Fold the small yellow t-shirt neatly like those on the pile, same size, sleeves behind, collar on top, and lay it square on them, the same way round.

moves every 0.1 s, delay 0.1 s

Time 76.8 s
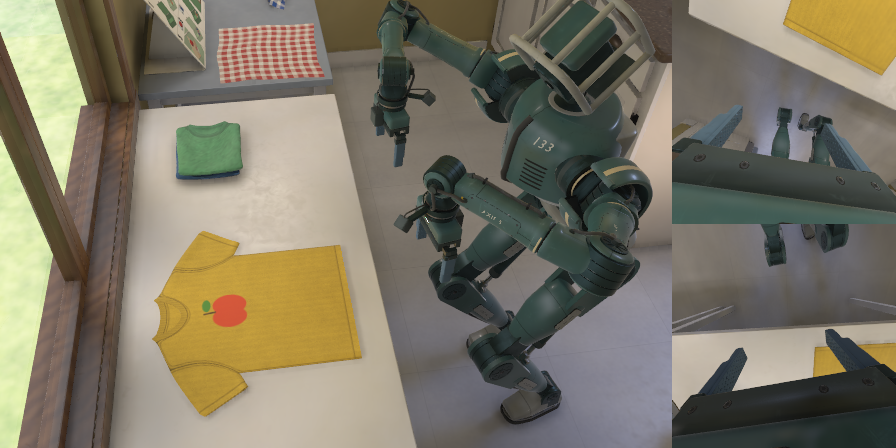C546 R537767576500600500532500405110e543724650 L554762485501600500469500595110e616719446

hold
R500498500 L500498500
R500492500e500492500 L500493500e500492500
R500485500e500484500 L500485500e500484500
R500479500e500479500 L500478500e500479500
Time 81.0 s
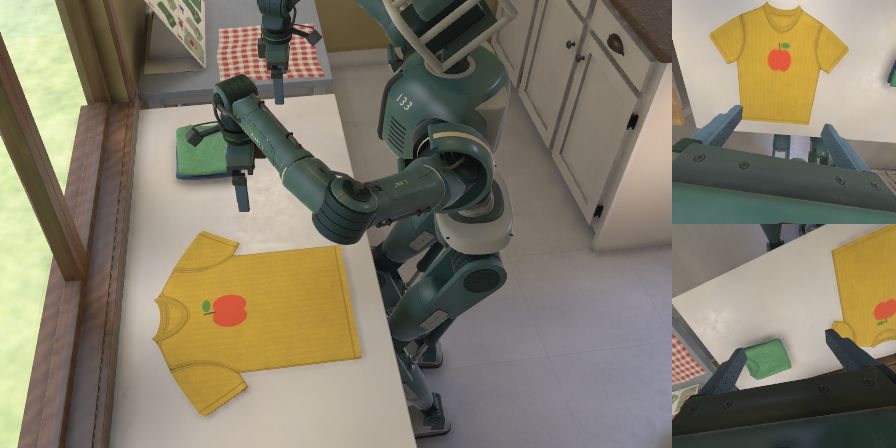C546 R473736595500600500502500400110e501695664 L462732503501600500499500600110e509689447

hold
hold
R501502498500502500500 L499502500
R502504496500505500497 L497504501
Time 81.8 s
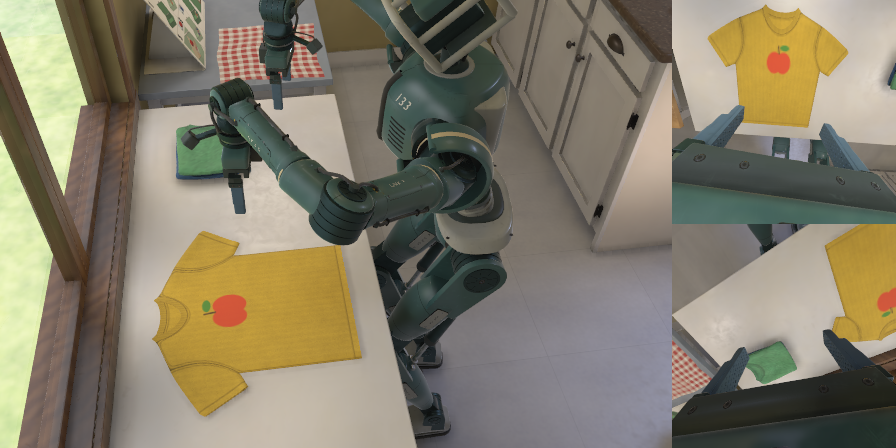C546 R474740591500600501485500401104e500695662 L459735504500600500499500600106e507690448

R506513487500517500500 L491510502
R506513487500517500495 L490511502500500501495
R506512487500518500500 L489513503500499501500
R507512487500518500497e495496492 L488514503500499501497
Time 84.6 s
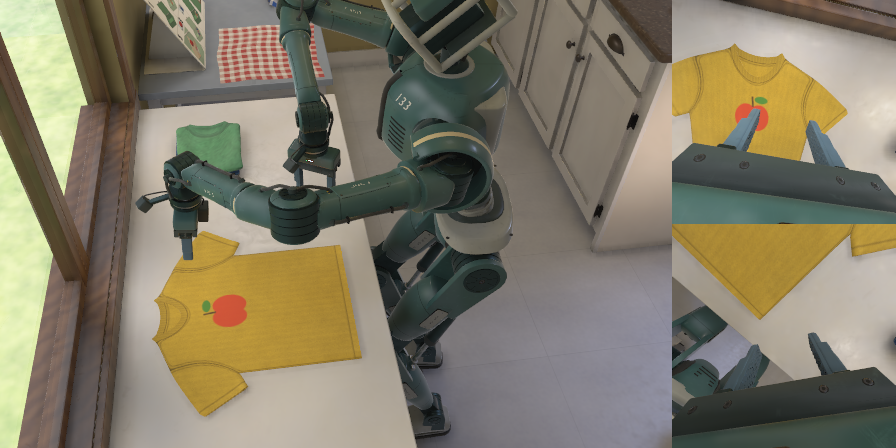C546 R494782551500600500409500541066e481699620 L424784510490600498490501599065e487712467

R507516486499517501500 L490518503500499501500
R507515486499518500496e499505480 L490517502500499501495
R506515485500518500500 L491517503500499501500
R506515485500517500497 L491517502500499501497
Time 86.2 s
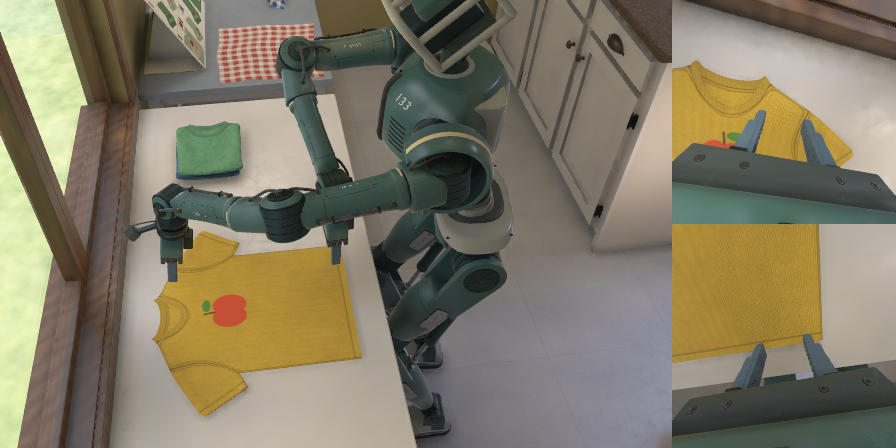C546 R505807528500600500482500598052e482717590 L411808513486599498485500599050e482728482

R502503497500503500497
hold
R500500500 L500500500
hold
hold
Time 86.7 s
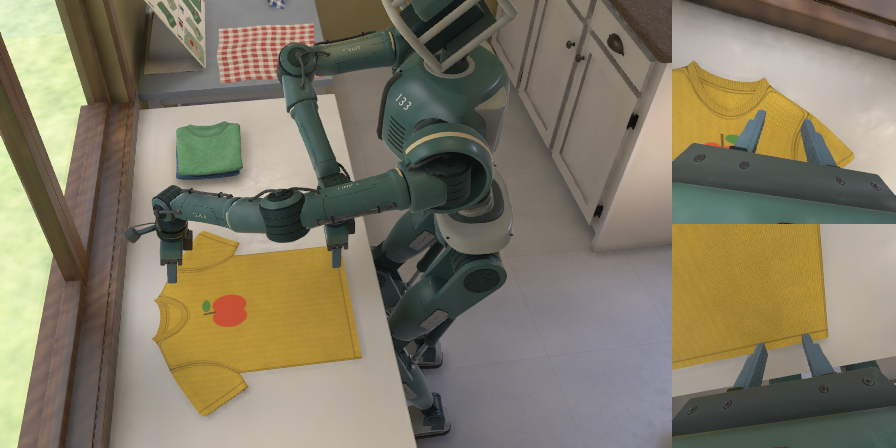C546 R506808527500600500485500599049e482719590 L411808513486599498485500599050e482728482

hold
R500502500 L500502500
R500504500 L500504500
R501507500e500508501 L500507500
R502509500e500513501 L500509500
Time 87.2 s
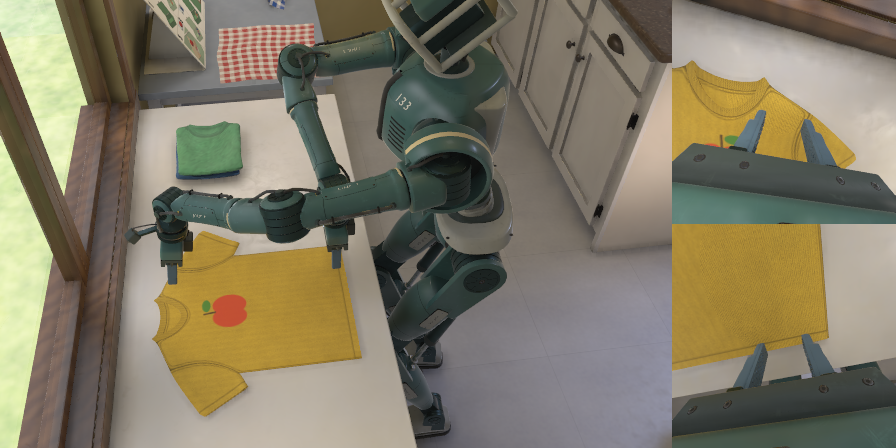C546 R506810527500600500485500599049e482720590 L411810513486599498485500599050e482729483

R502511500e500515502 L500511499
R502512500e500515503 L500513499
R502511500e501515501 L500512499
R501512500e501515502 L500512500
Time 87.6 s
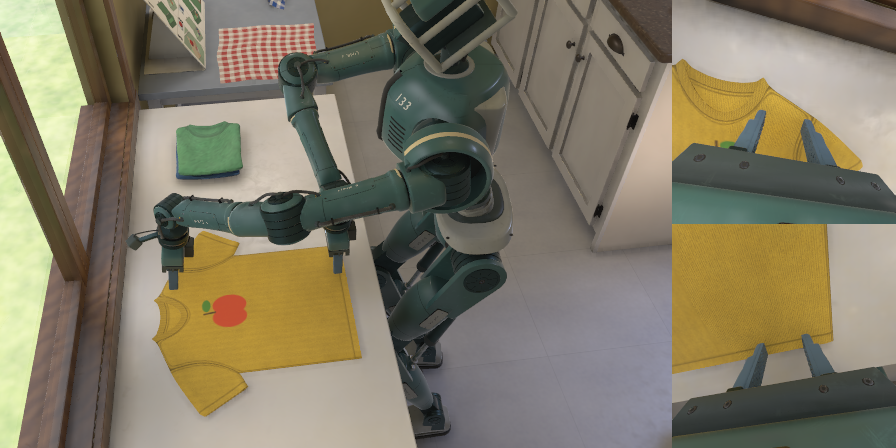C546 R507814527500600500485500599049e483727591 L411815512486599498485500599050e482732484

R501511500e501515503 L500512500
R501510500e501513503 L500510500
R501507500e501509502 L500507500
R501505500 L500505500
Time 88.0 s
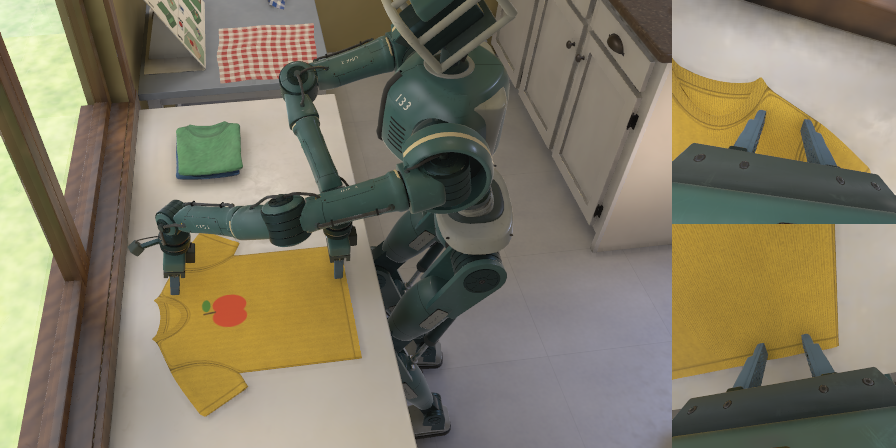C546 R507818527500600500485500599049e483732592 L411819513486599498485500599050e482735486

R501505500 L500503500
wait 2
R501504500500500500495 L500502500501500500494
R501503500500500500490 L500502500501500500490
hold
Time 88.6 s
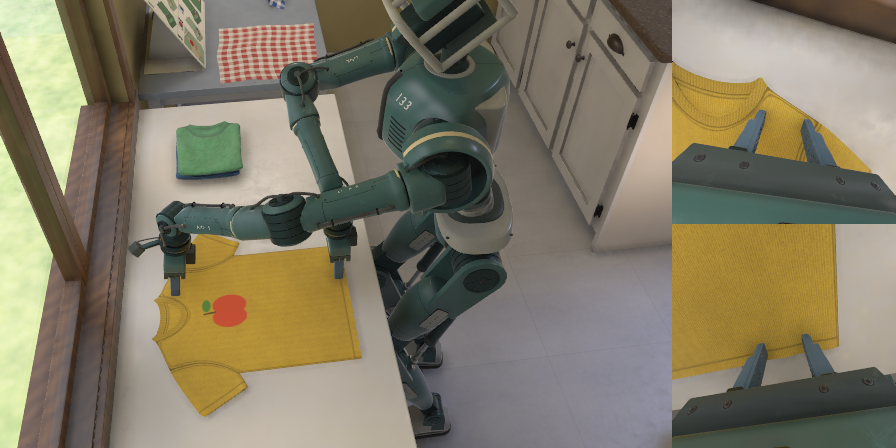C546 R507818527500600499485501599043e483732592 L411819512486599498485500599045e482736486

R500503501 L500502500
hold
R500503501501500500495 L500502500500500500494
hold
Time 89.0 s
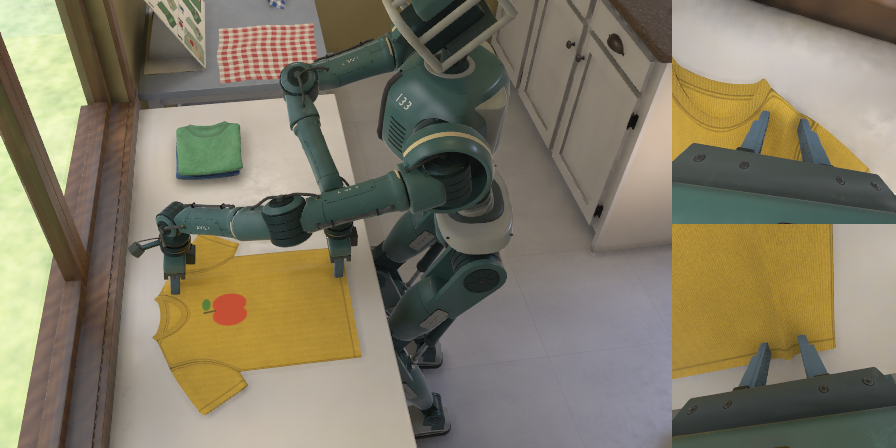C546 R507818526500600500485500599035e483732592 L411820512486599498485500599035e482736486

hold
hold
R500503501500500500495 L500502500500500500495
hold
hold
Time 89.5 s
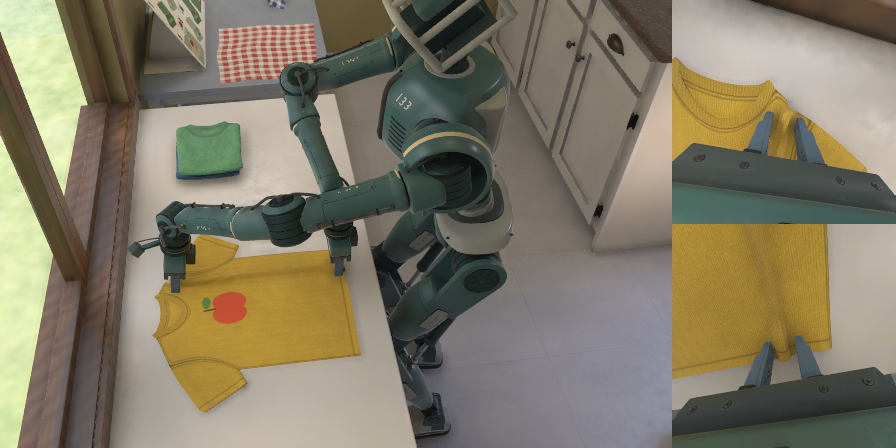C546 R507818526500600500485500599030e483732592 L411820512486599498485500599030e482736486

hold
R500503501501500500494 L500502500500500499495
hold
hold
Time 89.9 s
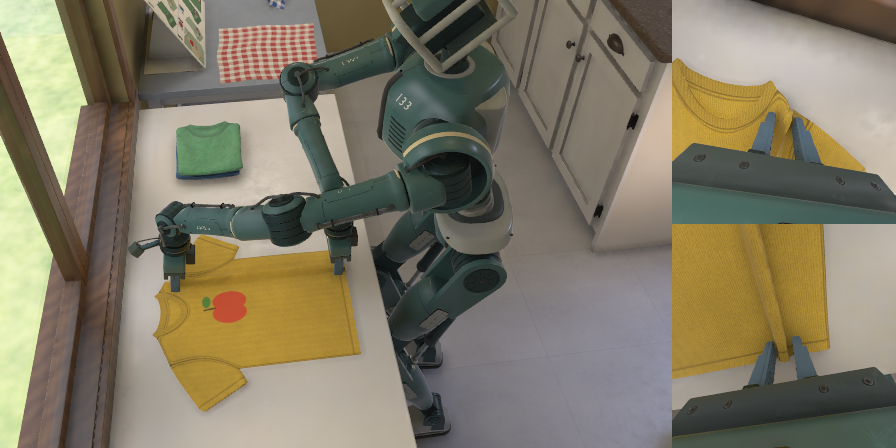C546 R507818526500600500485500599024e483732592 L411820512486599498485500599025e482736487

hold
R500503501500500499495 L500502500500500500495
hold
hold
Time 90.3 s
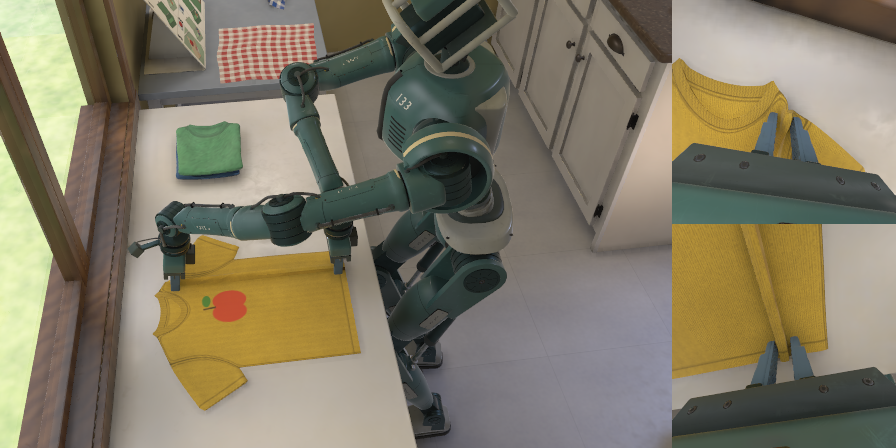C546 R507818526500600500485500599019e483732592 L411820512486599498485500599020e482736487

L500502500
R500503501501500500495 L500502500500500500494
hold
hold
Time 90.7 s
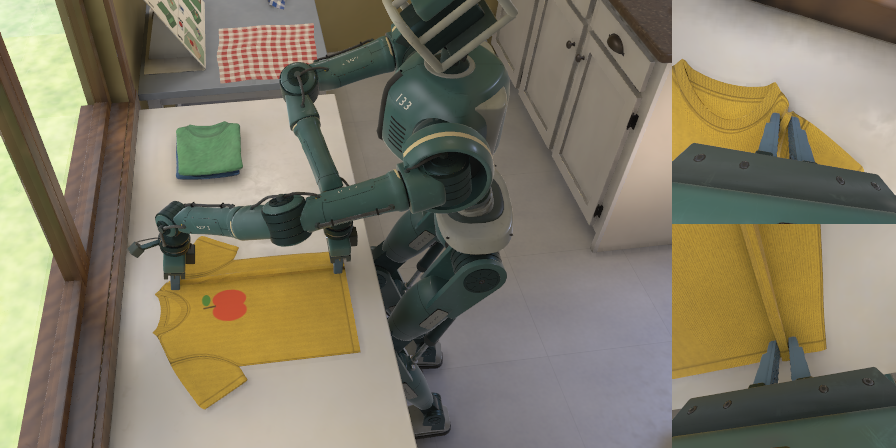C546 R507818526500600500485500599015e483732592 L411820512486599498485500599014e482736487

R500503501500500500500
R500503501500500500495 L500502500500500500496
hold
hold
R499503501500500500497 L500502500500500500497
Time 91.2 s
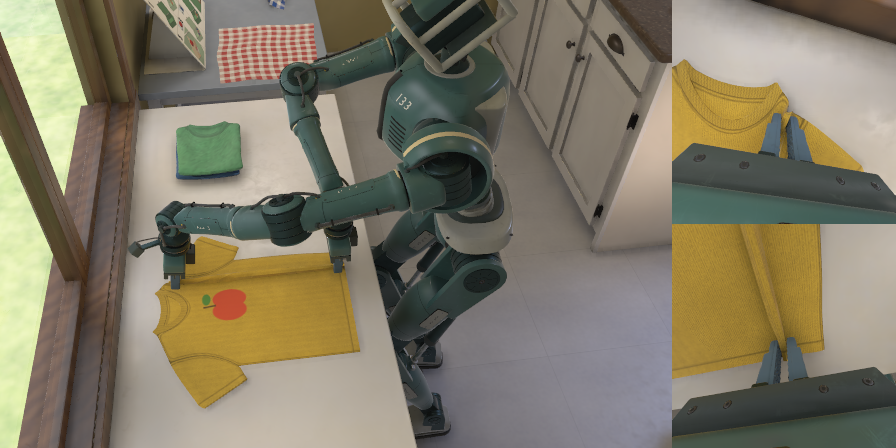C546 R507818526500600500485500599011e483732592 L411820512486599498485500599011e482736487

R499503501500500500497 L500502500500500500497
hold
R500503501
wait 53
R500501501 L500500499
R500499501 L500498499
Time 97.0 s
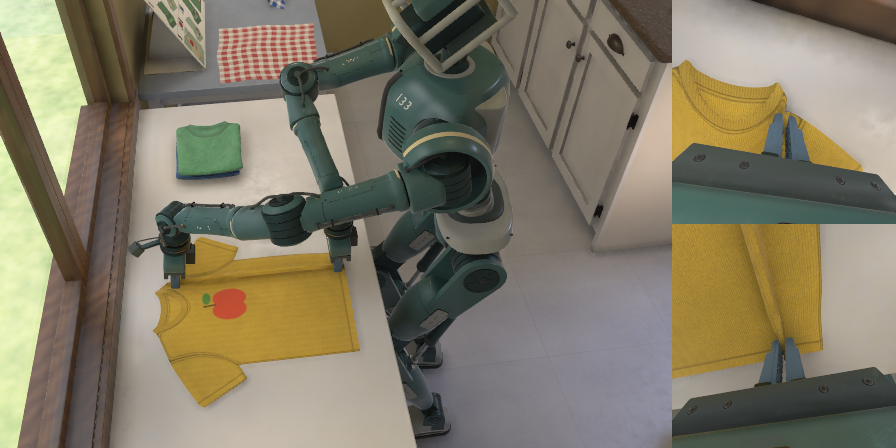C546 R507818526500600499485501599006e483732592 L411819513486599498485500599006e482736487

R500496500501500500495 L500495498500500500495
R500493499 L500492498
R500490498 L500491498
R500489498 L500490499
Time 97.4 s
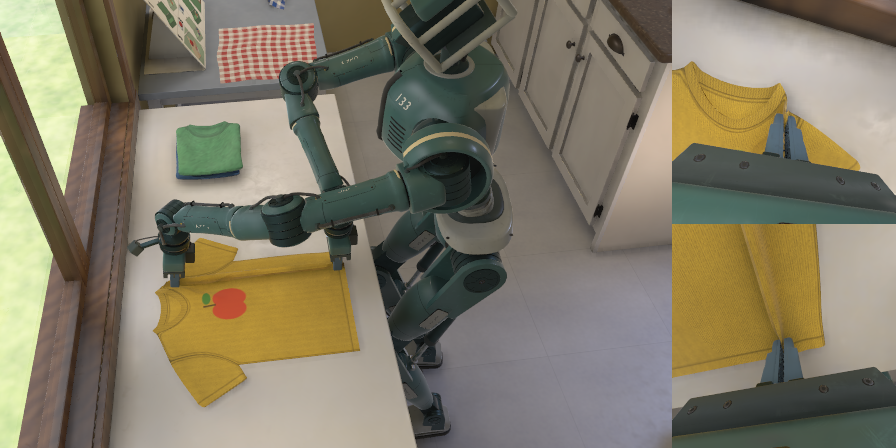C546 R507816527500600500485500599003e483731592 L411817512486599498485500599004e482734485

R500488499 L500488498
R500487499 L499486497
R500485499 L500485497501499500500
R500483498500499500500 L500483497
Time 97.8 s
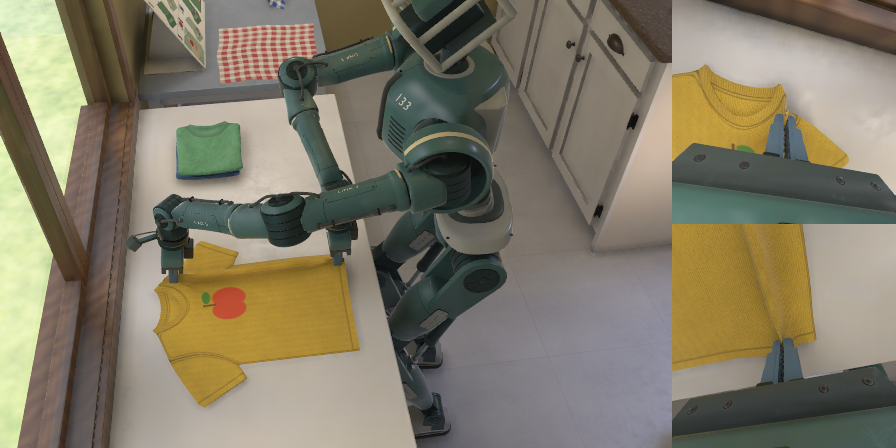C546 R507811526500600500485500599003e482729592 L411812511486599498485500599004e482731483

R500482499501499500500 L500481497501499500500
R500480499501499500500 L500480496501499500500e499487493
R500479499501499500500 L499479495501499500500e501486492
R499477499501499500500 L499478495501499500500e502485492
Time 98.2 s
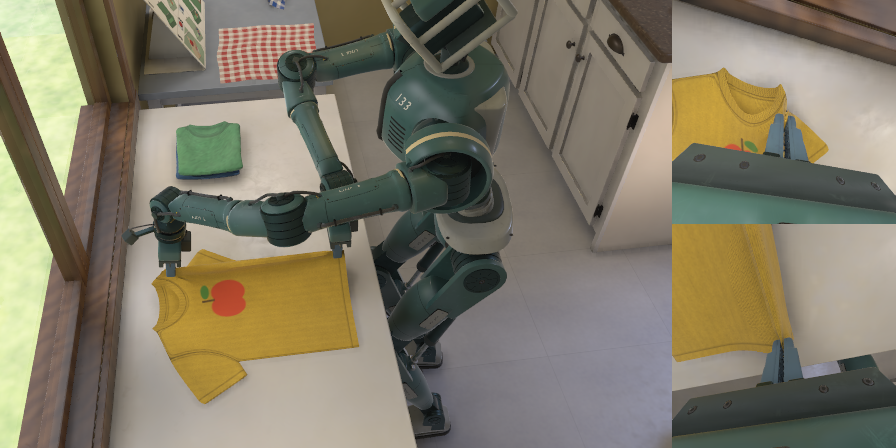C546 R507803526500600501484499599003e482724592 L411805510486599499484499599004e483726479

R499477500501498500500 L499477495501498500500
R499477501501498500500 L500476495501498500500
R499477501501498500500 L500477495501498500500
R498476501502498500500 L499476495501498500500
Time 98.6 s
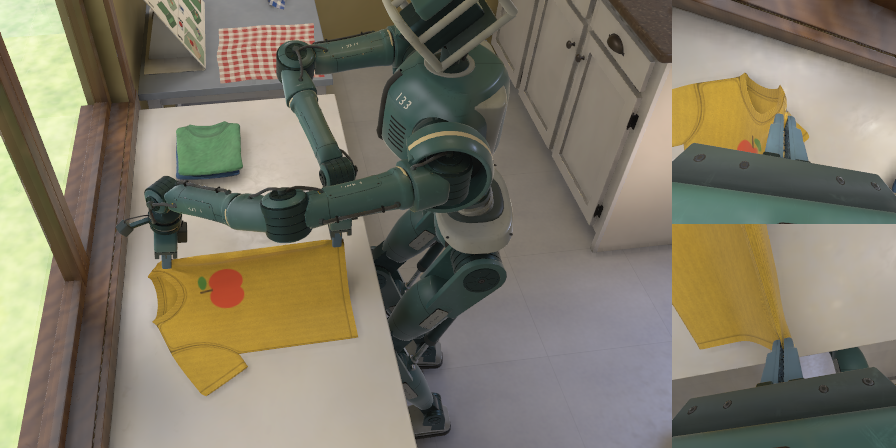C546 R507794526499600502481498598003e481718593 L411795507486599500482498598004e483720475

R497476502502497500500 L499476493502497500500
R496475504502496500500 L498476491502496501500
R495475507503495500500 L498475490503495501500
R493474509503494501500 L497474488503493501500
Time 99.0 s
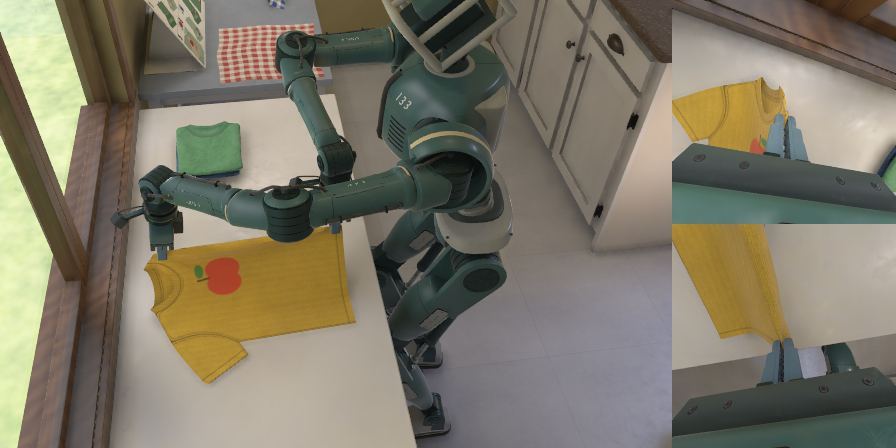C546 R505783527499600505477495597003e481713594 L410784505485599502478495597004e485716471

R491474510504493501500 L498474485503492500500
R489474512504491501500 L498474484504491501500e506487489
R487474513504490501500 L498475483504490501500e507487489
R487475514504490501500 L498475482504490502500e508490487
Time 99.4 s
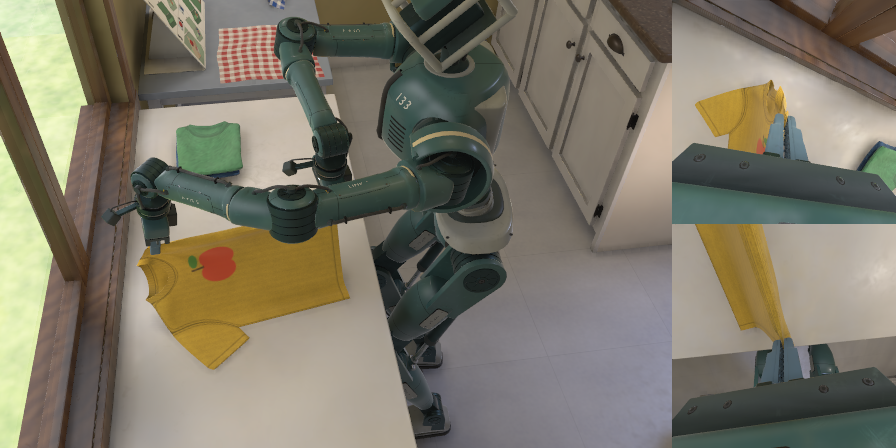C546 R501772531497599509467490594003e481706598 L410773499483599505467490594004e487711467

R485476514505490502500 L498475482504490502500e509490487
R484476514505490502500 L499476482505490502500
R483477514504490502500 L499477482504489502500
R481478514504489502500 L499478483504489502500
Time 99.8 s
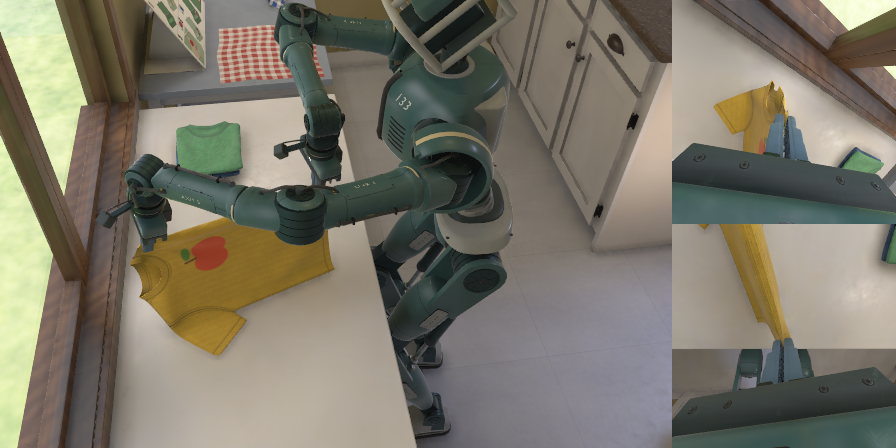C546 R495761537492599515454483587003e482700602 L409763491480598508454483587004e491707461

R479479515504489502500 L499479483504489502500
R478479515504489503500 L499480483504489503500
R475479515504488503500 L498480484503488503500
R471480516504487503500 L498479484503487503500
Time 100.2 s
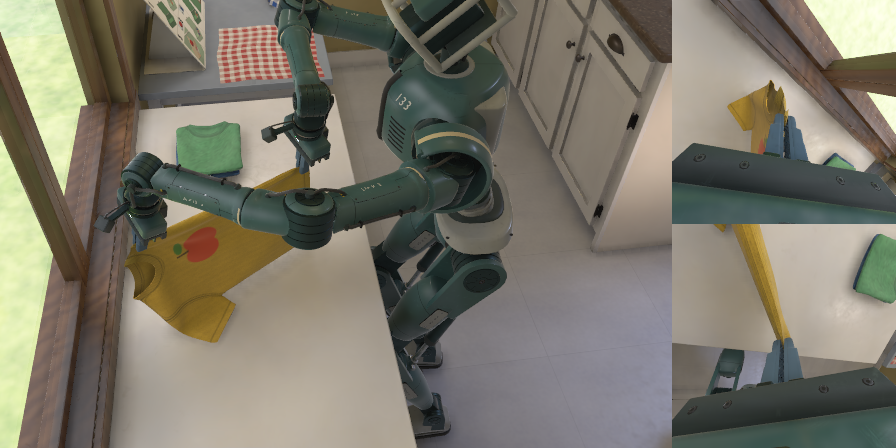C546 R486752543486597518441477577003e483695608 L409754484475596510441476577004e494704457

R467480518504487503500e506483516 L498480484504487503500
R466480518504487504500e508479517 L498480484504487504500
R465481516503486504500e507484516 L499481485503486504500
R463482516503486504500e504493515 L499482487503486504500
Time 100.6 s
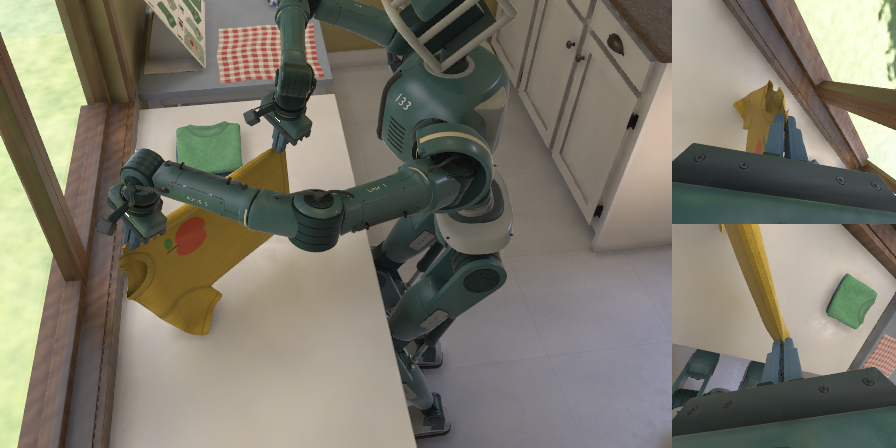C546 R473743550478595520429470564003e485689615 L408745477468594510429470563004e498701453

R461484515503487504500 L498484488503487503500
R462485514503487504500 L498485489503487504500e507491495
R464487512503487504500 L499487490502487504500
R465488511502488504500 L500489491502488504500
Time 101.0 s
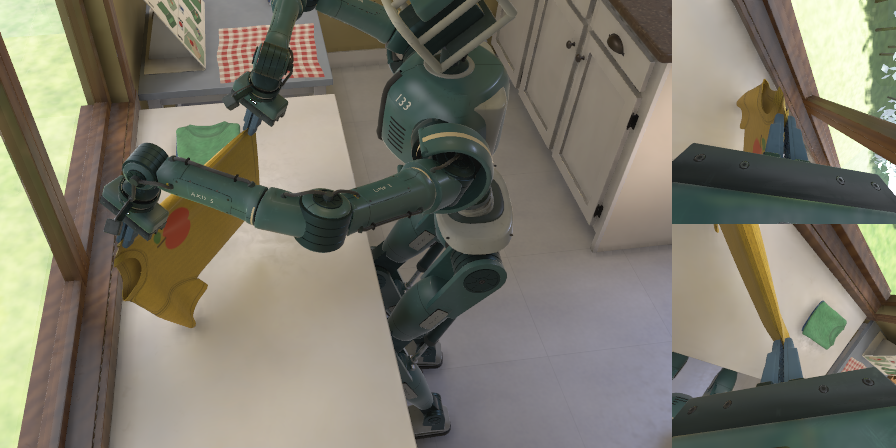C546 R456736556469593519420464547003e486687621 L407738472461592507420463547004e501698451

R466491510502489504500 L499491492502489503500
R466493509502490504500 L498492493501490503500
R468493507501490504500 L498493495501490503500
R469493506501490504500 L499493496501490504500
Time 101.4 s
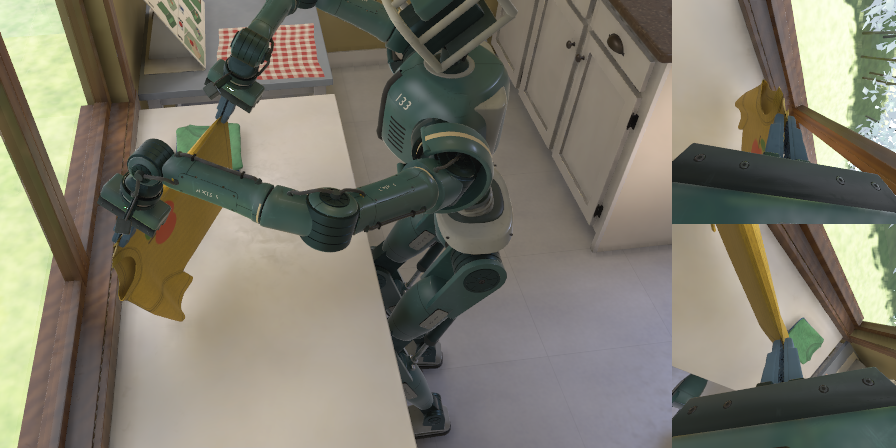C546 R442732560461591515415458532003e486687624 L407733468456590502415458532004e503696449

R469494506501490504500 L499493495501491504500
R469494505501491504500 L498494496501491503500
R471495504501492503500 L498495497501492503500
R473496504501493503500 L498495499500492503500
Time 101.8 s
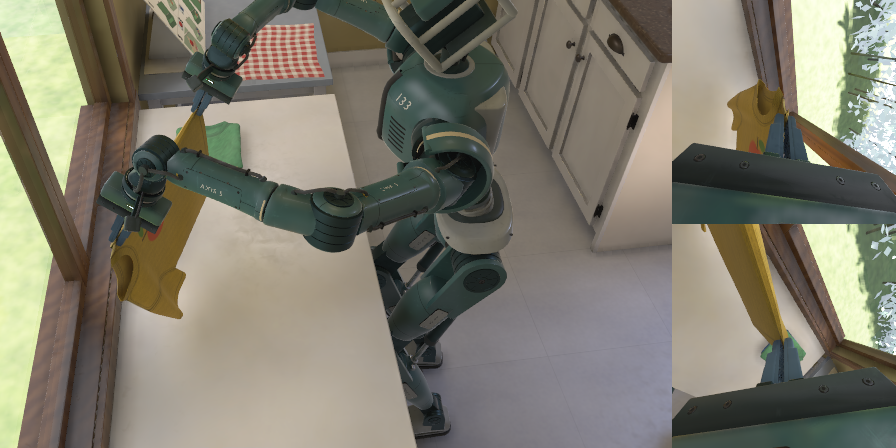C546 R428729562455588510414453520003e485689625 L406731466452587497414453520004e504695448

R476497503501493503500 L498496498500493502500
R478497502500494503500 L497497499501494502500
R480498501500494502500 L497498499501494502500
R482498501500495502500 L498498499500495502500
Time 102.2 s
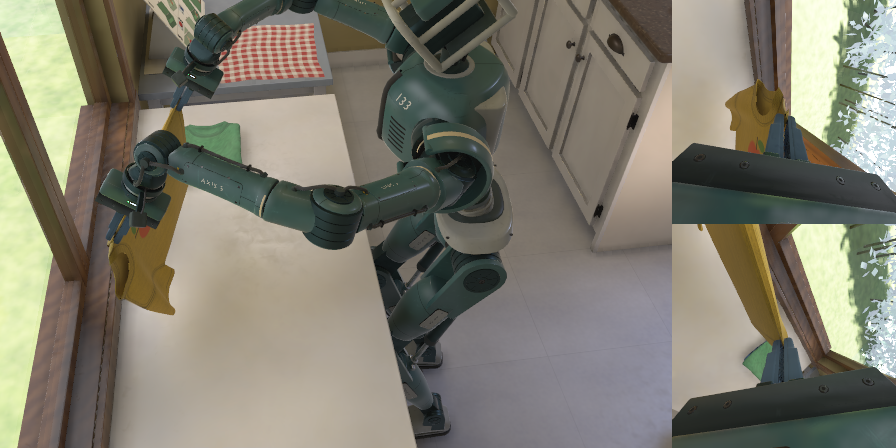C546 R417728563450587506414450511003e484690623 L405729466449586492414450511004e504695449

R485499501501496502500 L498498499500496502500
R486499501500497502500 L498499499500496501500
R488499501500497501500 L498500500500497501500
R490499501500497501500 L499500500500497501500
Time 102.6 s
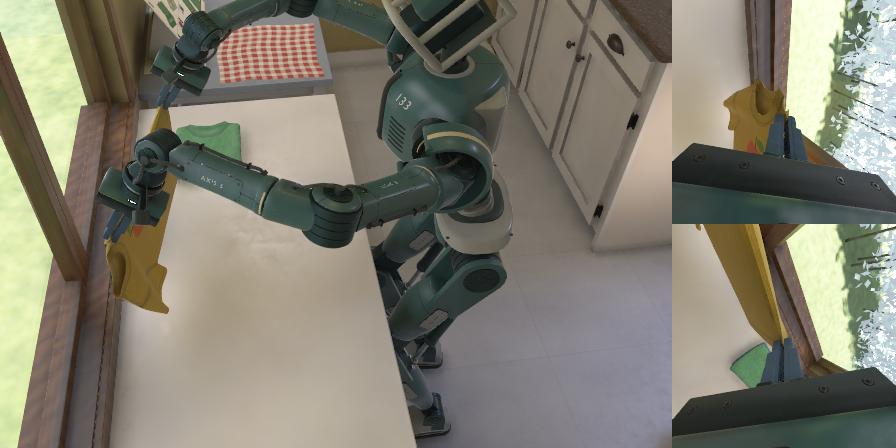C546 R410727563448585503415448505003e484692622 L405728466448585489415448505004e504694449

R493500500 L499500500
R494500500500499501500 L499499499
L499500499500499500500
L500500500
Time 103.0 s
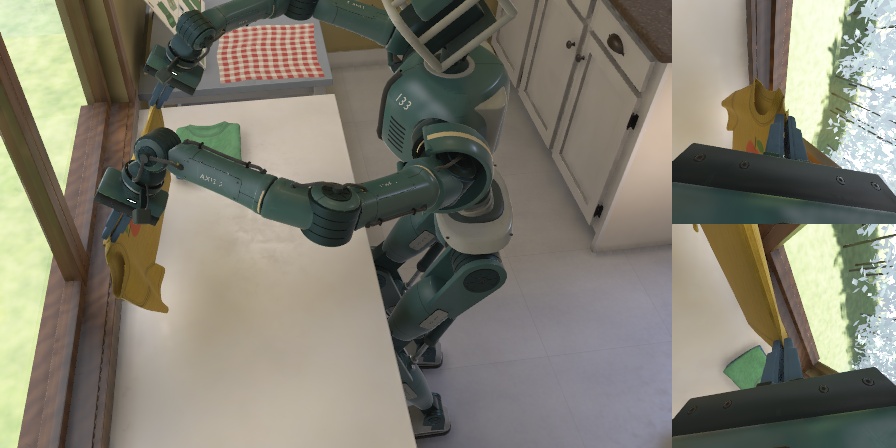C546 R407727563447585501415447503003e483693620 L404728466447584488415447503004e503694450

hold
hold
hold
hold
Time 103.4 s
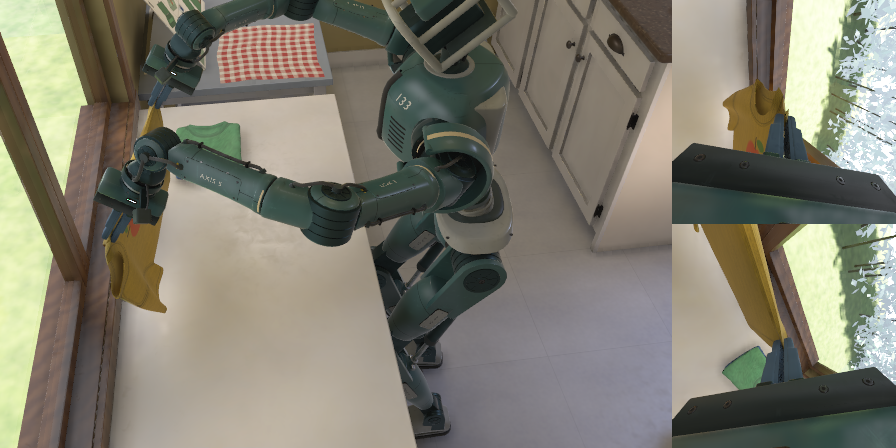C546 R407727563447585501415447503003e483693620 L404728466447584488415447502004e503694450

hold
hold
hold
hold
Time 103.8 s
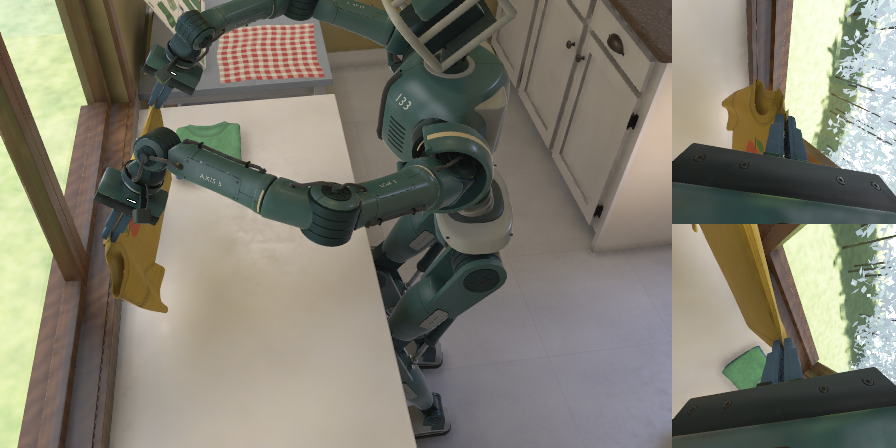C546 R407727564447585501415447503003e483693621 L404728466447584488415447502004e503694450

hold
hold
hold
hold
hold
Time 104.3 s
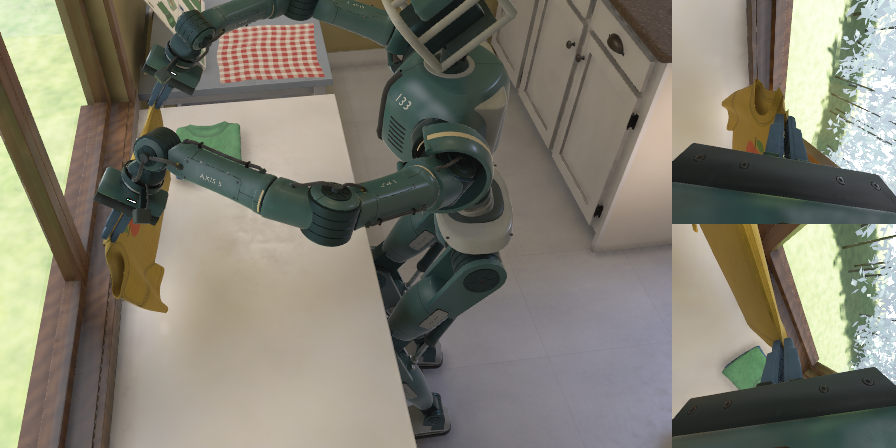C546 R407727564447585501415447503003e483693621 L404728466447584488415447502004e503694450

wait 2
R498502500 L498502500
R497504500 L497504500
R496506501 L496505500
R496507501 L496506500e500499502
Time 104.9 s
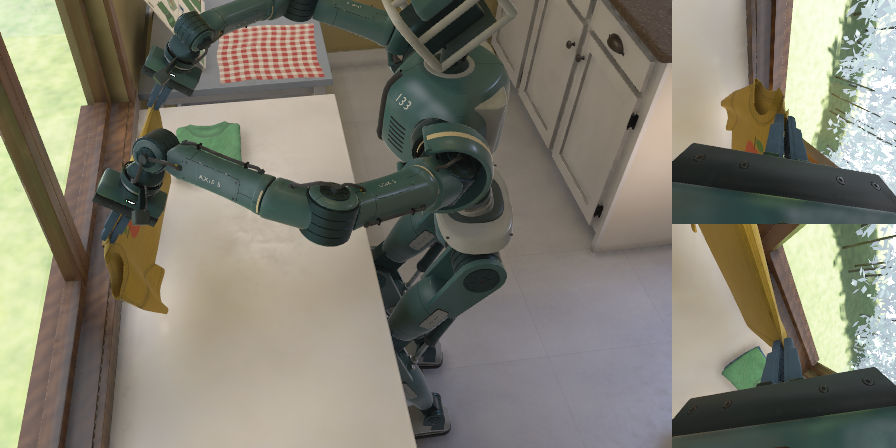C546 R405728563447585501415447503003e483694620 L403730466447584488415447502004e502695450

R496508501 L496508500
R496509500 L496509499
R497510500 L497510499
R498511500 L497510500
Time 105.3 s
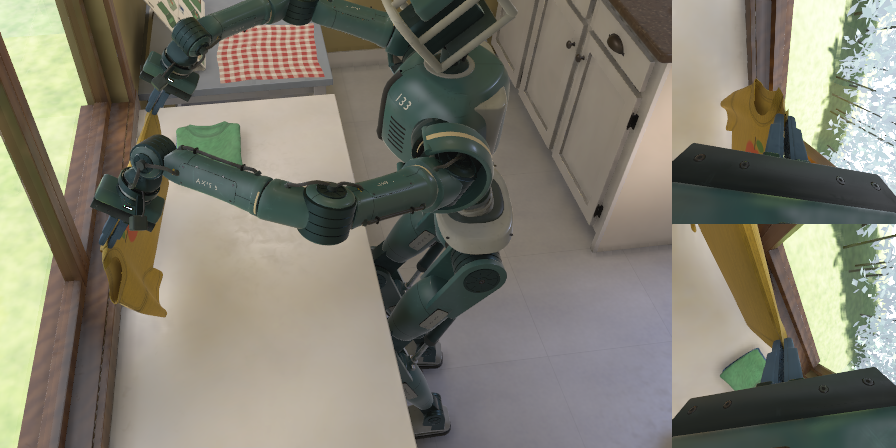C546 R404732563447585501415447503003e482695620 L401733466448584488415447502004e502695451

R498512501 L498510500
R499511501501500500500 L499511500
R502511501 L502511499
R507511500 L506510499
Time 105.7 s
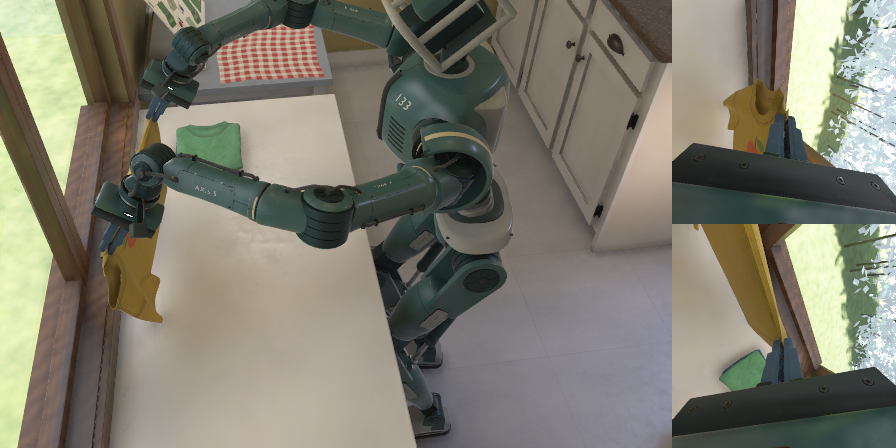C546 R403737564447585502415447503003e482697620 L401738466447584488415447502004e501697451

R516510499 L516509499
R524510499 L525510499
R528510499 L528510498
R527511499 L527511498e519501483
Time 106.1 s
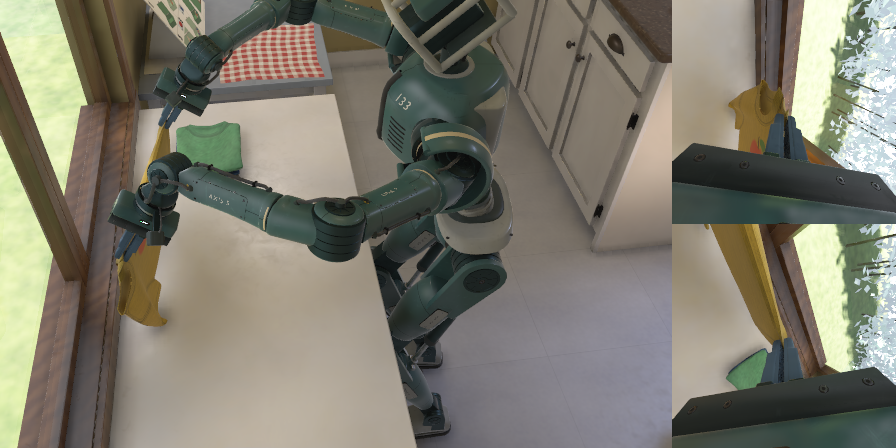C546 R411741563447585502415447502003e482698625 L408742466447584488415447502004e506698446

R525511499500500499500 L525512499
R524512499500500498500 L524512499
R523512499 L524513498500500499500
R523513499 L523513498500500498500
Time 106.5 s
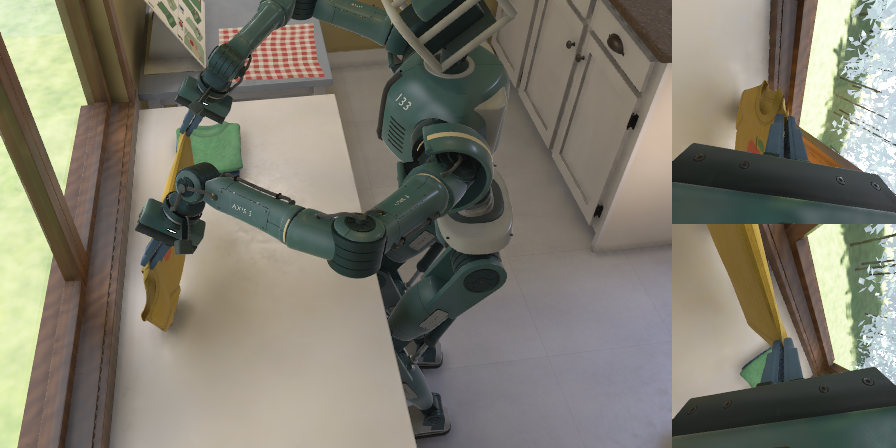C546 R422746563448585502415448503003e483698630 L419747466447584488415447502004e514700439

R523514499500500499500 L523513499
R522515500500500498500 L522513499
R522515499e501500505 L522514499500499499500
R522514499 L522515498500499498500
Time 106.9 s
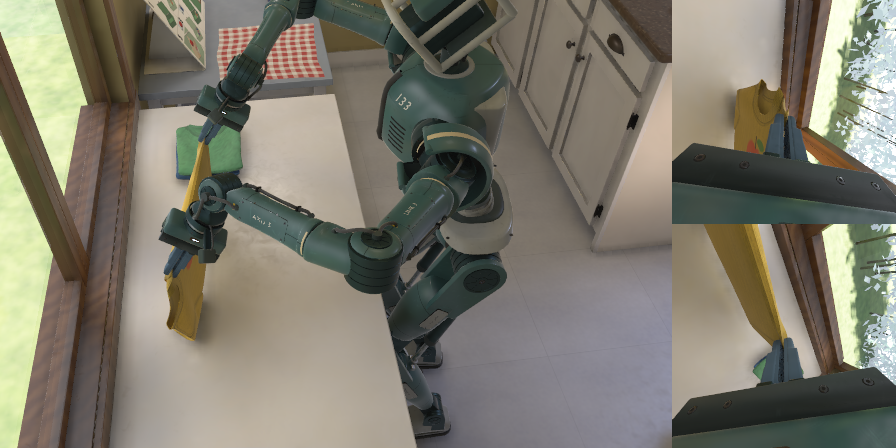C546 R431752563449586501414449503003e483699634 L429752465448585488414448502004e520703434

R522514499500499499500 L522515498
R522515499500500498500 L522516499500500499500
R521515499500500498500 L521516499500500499500
R521515499 L521516499500500498500
